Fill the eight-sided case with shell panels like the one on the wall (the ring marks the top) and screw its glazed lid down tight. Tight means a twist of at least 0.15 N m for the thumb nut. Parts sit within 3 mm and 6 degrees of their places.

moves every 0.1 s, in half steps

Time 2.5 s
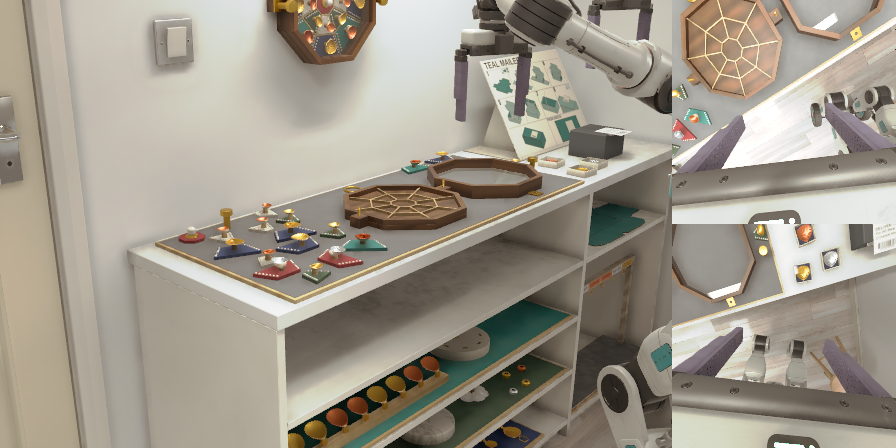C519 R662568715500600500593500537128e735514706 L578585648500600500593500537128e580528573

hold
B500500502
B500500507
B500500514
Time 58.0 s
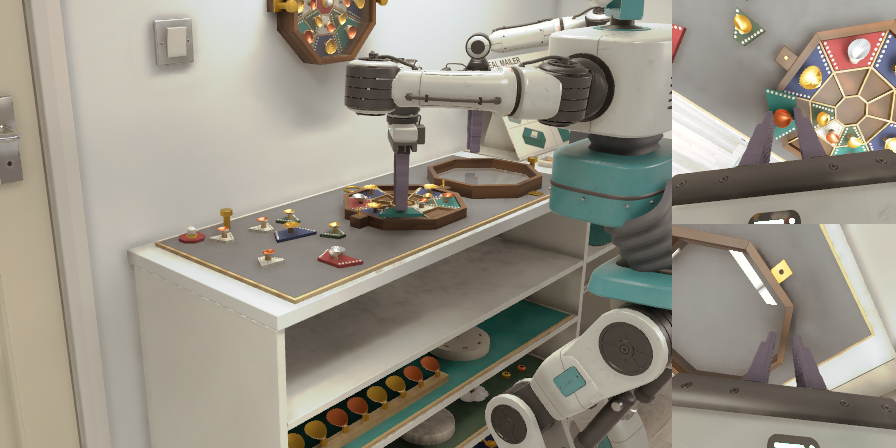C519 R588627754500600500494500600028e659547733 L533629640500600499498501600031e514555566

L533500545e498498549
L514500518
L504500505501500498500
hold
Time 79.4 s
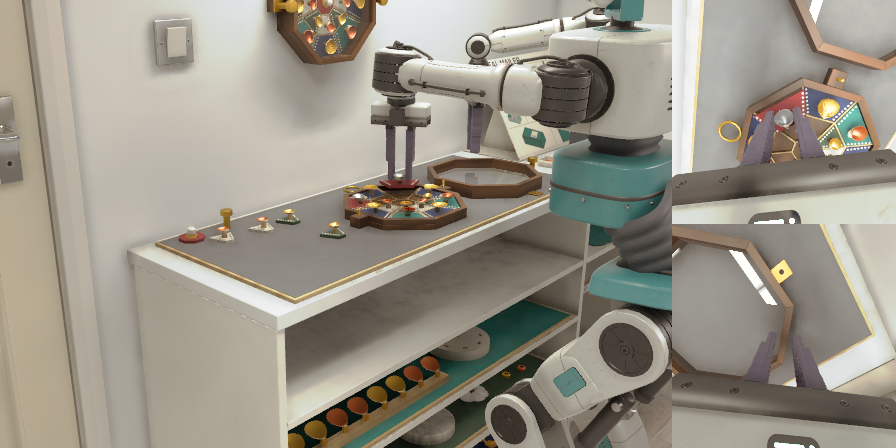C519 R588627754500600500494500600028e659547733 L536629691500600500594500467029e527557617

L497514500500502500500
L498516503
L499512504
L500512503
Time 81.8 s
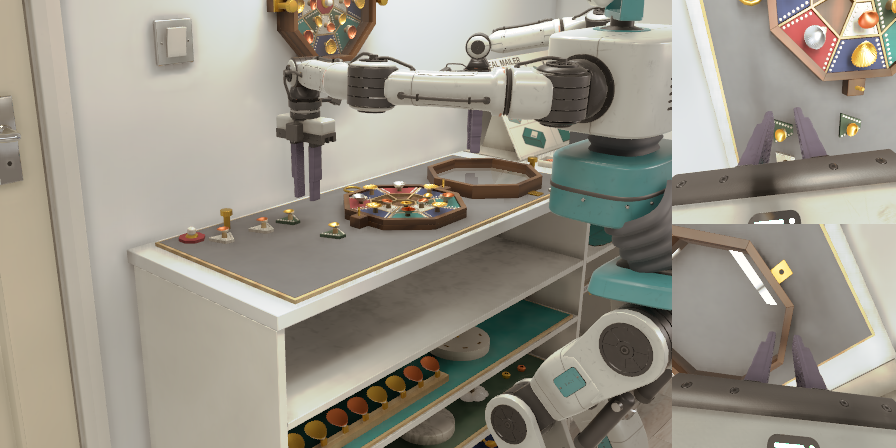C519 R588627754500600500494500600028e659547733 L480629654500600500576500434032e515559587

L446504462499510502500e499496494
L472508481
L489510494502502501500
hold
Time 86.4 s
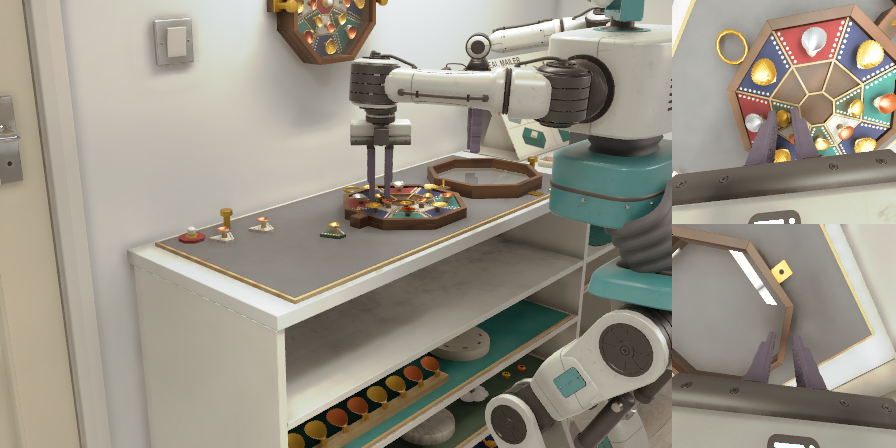C519 R588627754500600500494500600028e659547733 L523634667500600500600500501021e516558593

hold
hold
hold
L500496500
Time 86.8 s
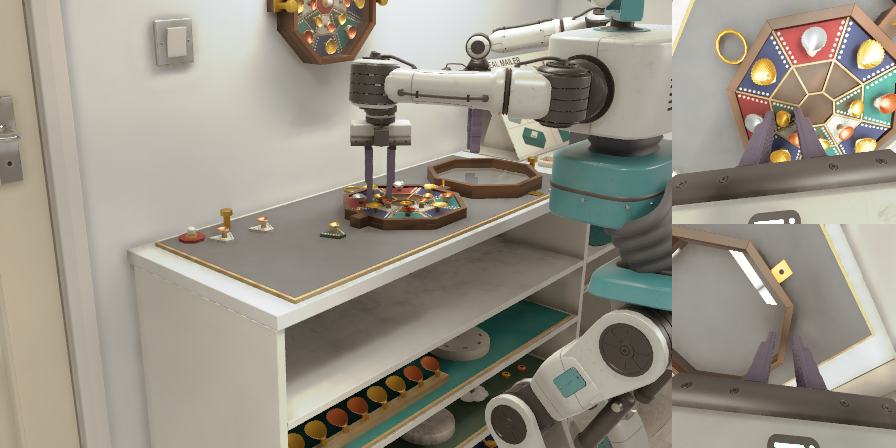C519 R588627754500600500494500600028e659547733 L523634667500600500600500501030e516558593

L500484500
L498472499
L494468491500504500500
L487472478500512500500
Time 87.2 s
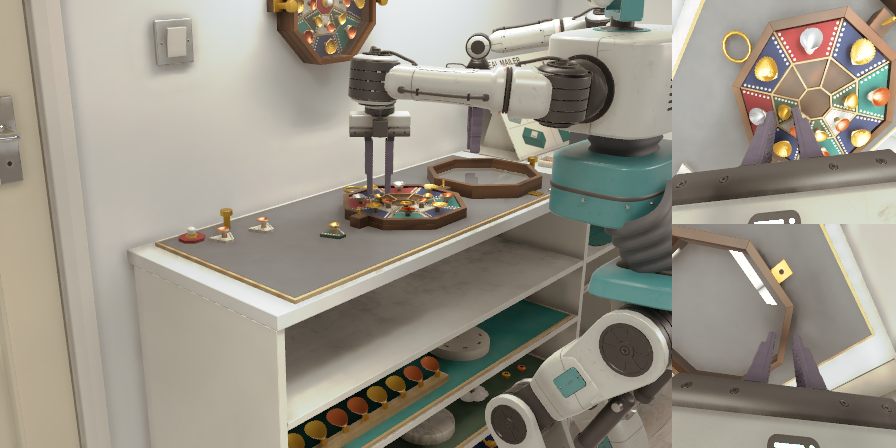C519 R588627754500600500494500600028e659547733 L522628666500600500600500499027e516556591

L469484449500528500500e490488447
L447494417500546500505e487494418
L430500387500562500500e491502390
L421502372498570499500e499506379
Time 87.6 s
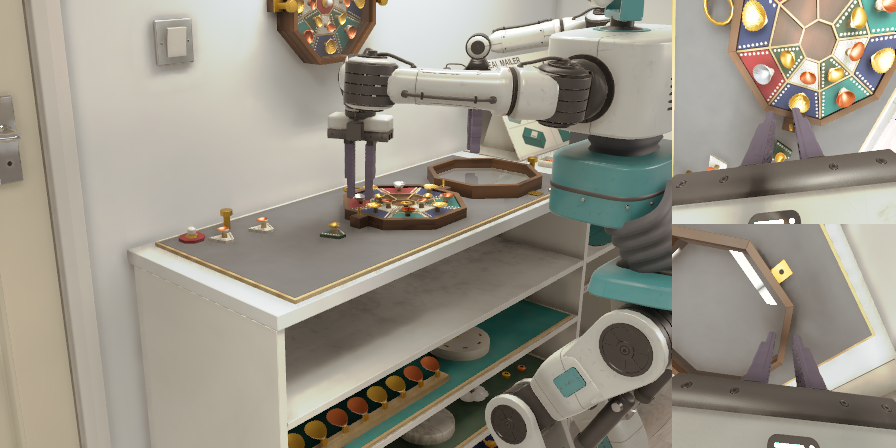C519 R588627754500600500494500600028e659547733 L511627649500600501595501467027e514555573

L427500382498564499500e508508390
L441500402499554502500e513504414
L461504435499536502500
L480508467497520500500
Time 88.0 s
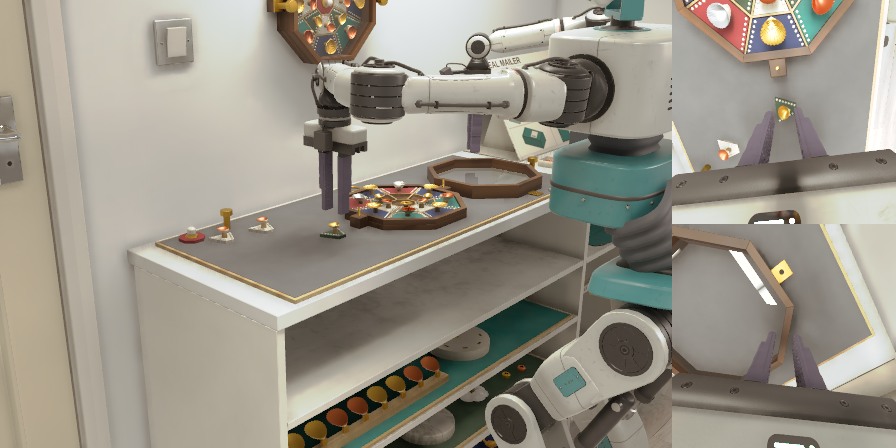C519 R588627753500600500494500600028e659547733 L498627627500600501574501433032e516556554

L491518488
L498524499500502500500
L502516501
L500504500
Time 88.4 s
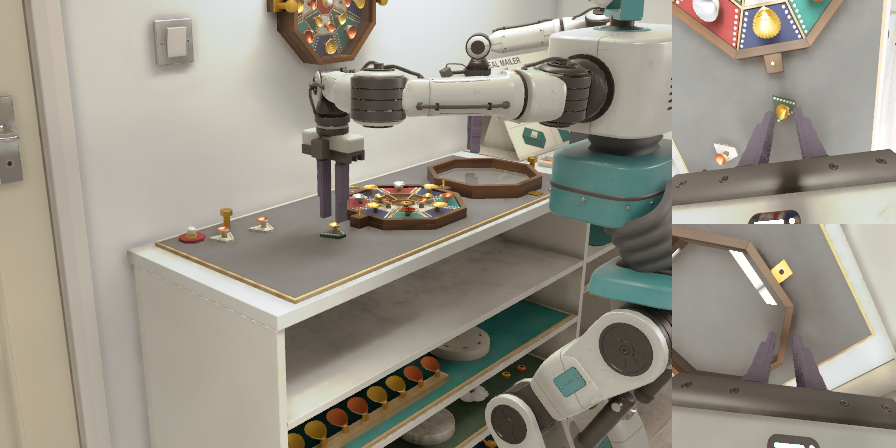C519 R588627754500600500494500600028e659547733 L497631626500600500572500430032e516558553

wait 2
L502508504
L504518505500498500500
L500522503
L500522500
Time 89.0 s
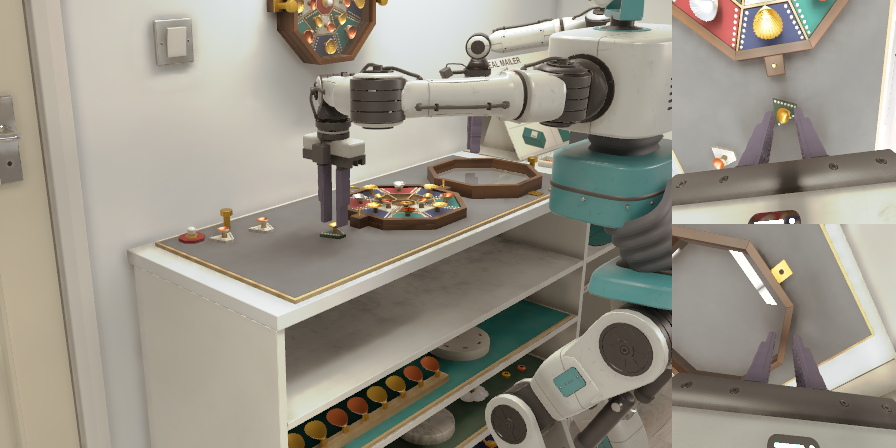C519 R588627754500600500494500600028e659547733 L498634627500600500572500431032e516559554

L500516500
L500512500500500500483
hold
hold
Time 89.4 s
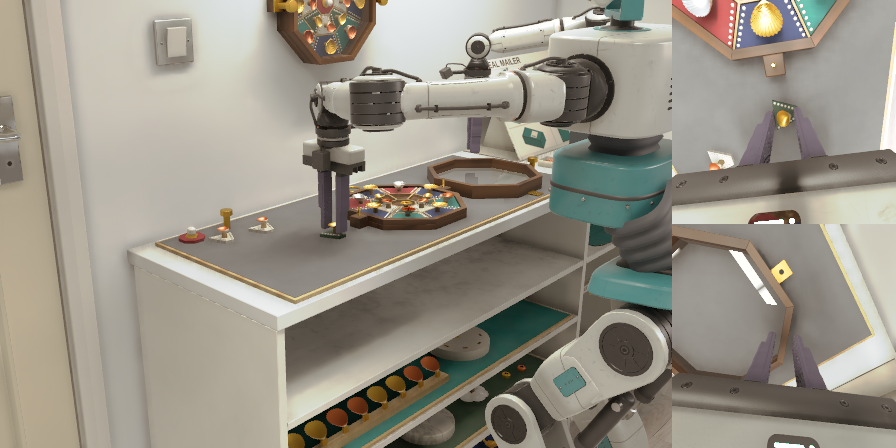C519 R588627754500600500494500600028e659547733 L498637627500600500572500431022e516559554

hold
L500496500
L502484501
L504468505500502500500
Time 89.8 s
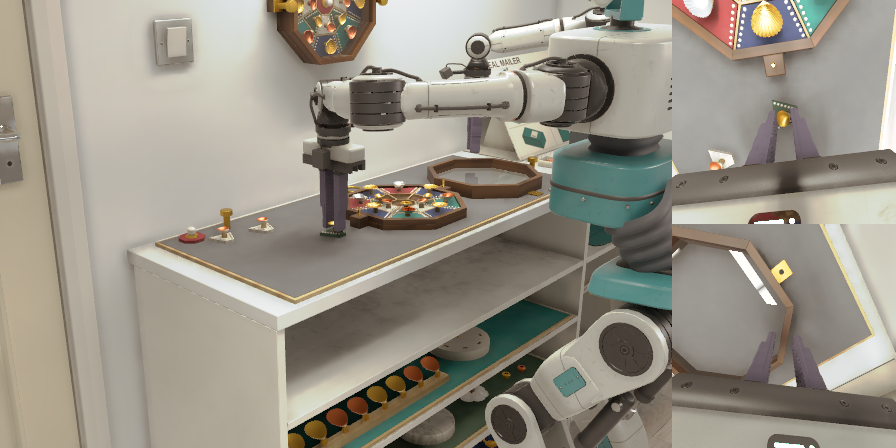C519 R588627754500600500494500600028e659547733 L498636627500600500573500431021e516559554

L516452522500510500500
L532444544500520500500
L553454576500532500500e490476563
L573470603500542500500e490478596
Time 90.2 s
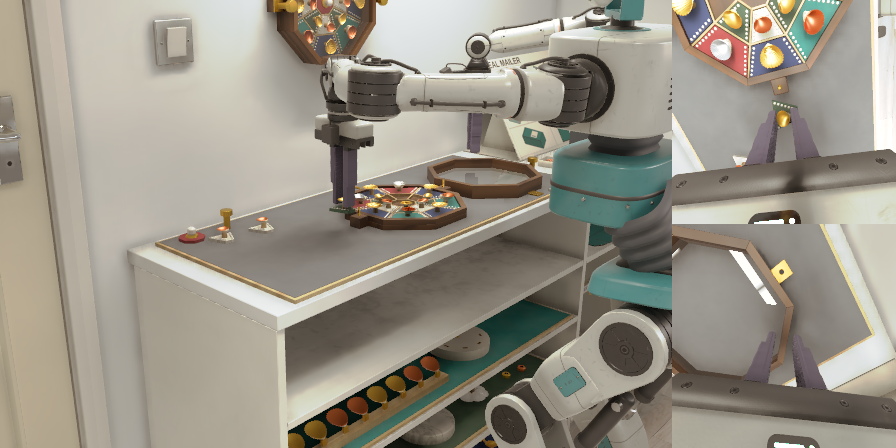C519 R588627753500600500494500600028e659547733 L505625637500600501561500421021e514555562

L583486618500548500500e496488615
L587496624500552500500e506496625
L587500624500552500500e517496626
L585500620503550500500e528496622
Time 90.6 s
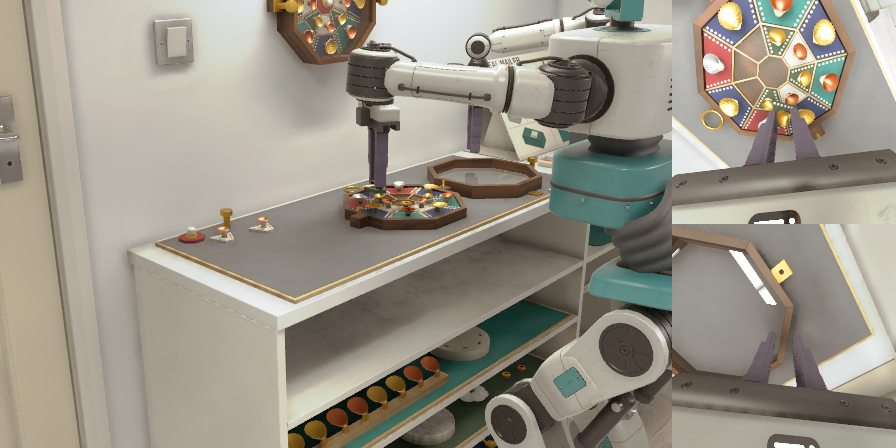C519 R588627754500600500494500600028e659547733 L524623663500600499527499404021e516553589

L569500600503542500500
L552502574503530500500
L529510542503518500500
L512518517
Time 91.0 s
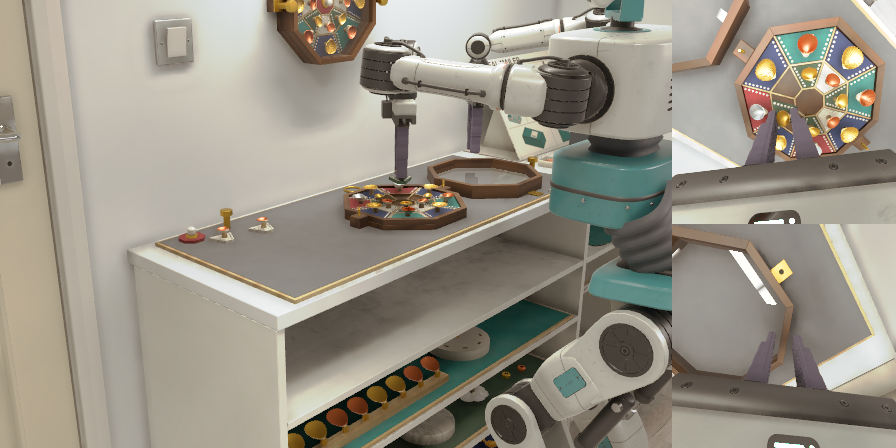C519 R588627754500600500494500600028e659547733 L535624680500600500504500400021e522554607

L502526504
L499528502500500500500
L499518502
L500506500
